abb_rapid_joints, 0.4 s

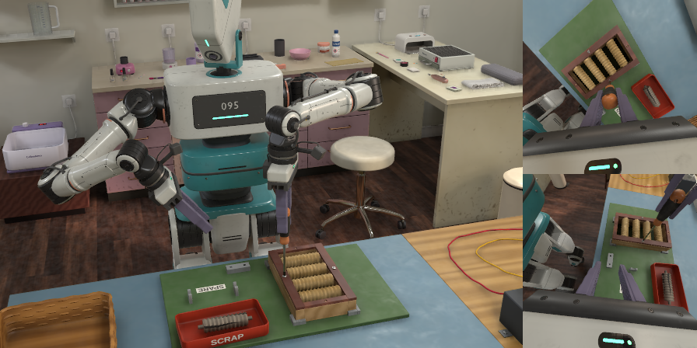R joints 43 50 -34 121 -84 87 -35, 380 -115 167, -2 61 -79, 100 3 0, 43. L joints 106 17 -98 79 106 -90 -55, 504 61 205, 1 0 -100, 90 -43 1, 29. Torso joints 372. Base. Camera 1748 -248 927, -89 18 -42, 21 98 -3
T_ROB_R: MoveAbsJ [43.3,50.4,-33.6,120.7,-84.2,86.9,-34.7], vmax, fine, tool0;
T_ROB_R: g_MoveTo 43.1;
T_ROB_L: MoveAbsJ [106.5,17.1,-98.3,79.1,105.8,-89.6,-54.8], vmax, fine, tool0;
T_ROB_L: g_MoveTo 29.4;
Set_torso [372.0];
Set_base [0.0,0.0,0.0];

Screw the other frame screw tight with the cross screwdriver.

T_ROB_L: MoveAbsJ [106.7,17.1,-98.1,79.3,105.8,-89.9,-51.3], vmax, fine, tool0;
T_ROB_L: g_MoveTo 0.0;
